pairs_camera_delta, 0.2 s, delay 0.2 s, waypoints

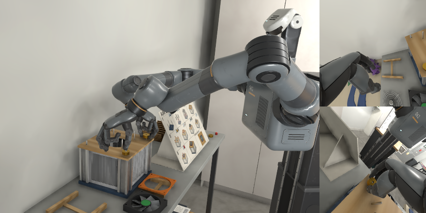R -60 121 1314, -6 95 29, 99 10 -12, 21, tips 16 29 123, 25 66 124, 6 67 124, -14 42 57. L -141 126 976, -6 95 29, 99 4 10, 44, tips 17 -16 124, 26 -77 125, 6 -77 124, -13 -40 67. Base. Camera 697, 6 -95 -29

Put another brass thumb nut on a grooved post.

R: position x=-1 y=+1 z=+0 rotation rx=-1.0 ry=+15.2 rz=+4.9 grip=-14 thumb thumb_x=+2 thumb_y=+14 thumb_z=-4 index index_x=-1 index_y=-9 index_z=-2 middle middle_x=+0 middle_y=-9 middle_z=-3 ring ring_x=+0 ring_y=+0 ring_z=+0 | L: position x=-1 y=+0 z=+0 rotation rx=-0.2 ry=-0.5 rz=-0.2 grip=+1 thumb thumb_x=+0 thumb_y=+1 thumb_z=+0 index index_x=+0 index_y=+0 index_z=+0 middle middle_x=+0 middle_y=+0 middle_z=+0 ring ring_x=+0 ring_y=+0 ring_z=+0 | base forward=+0 left=+0 turn_left=+0.0
